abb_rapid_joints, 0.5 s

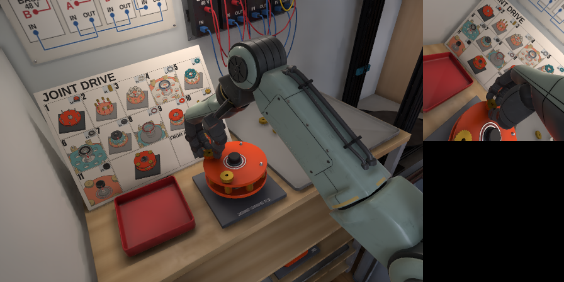R joints -6 6 116 6 -85 -8, 581 87 112, 0 -1 -100, 96 26 -1, 13, tips 12 41 147, 33 74 149, 7 73 149, -14 52 67. Torso joints 681. Base. Camera 155 265 504, 72 -31 -62, -48 -87 -11
MoveAbsJ [-5.6,6.1,115.6,5.6,-85.5,-8.5], vmax, fine, tool0;
g_MoveTo 13.4;
Set_thumb [12.1,41.2,146.6];
Set_index [32.8,74.1,149.4];
Set_middle [6.6,73.3,148.8];
Set_ring [-13.5,51.6,67.4];
Set_torso [681.0];
Set_base [0.0,0.0,0.0];

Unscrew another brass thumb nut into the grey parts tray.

MoveAbsJ [-4.0,6.6,114.8,9.8,-85.6,-13.8], vmax, fine, tool0;
g_MoveTo 0.1;
Set_thumb [22.6,76.0,131.4];
Set_index [27.7,53.6,141.3];
Set_middle [6.6,55.9,140.7];
Set_ring [-13.5,51.6,67.3];
